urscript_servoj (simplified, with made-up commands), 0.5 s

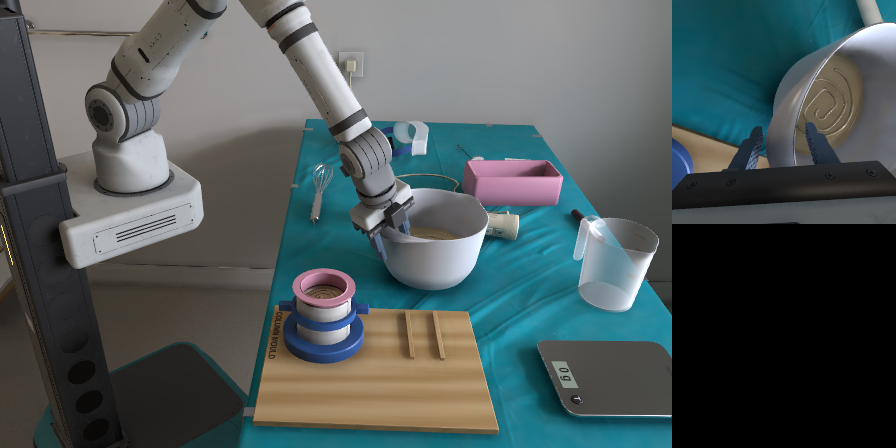R joints 67 39 105 38 34 -6, 350 -491 106, 37 0 -93, 93 -4 37, 53. Torso joints 490. Base. Camera -372 -1160 701, 57 66 -49, 76 -65 2
servoj([1.1707, 0.6783, 1.8241, 0.6631, 0.5852, -0.1062])
rq_move(133)
set_torso([0.490])
set_base([0.000, 0.000, 0.0000])

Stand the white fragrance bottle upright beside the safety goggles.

servoj([1.2199, 0.5090, 1.8304, 0.5305, 0.7379, 0.0098])
rq_move(29)
set_base([0.000, 0.000, 0.0001])
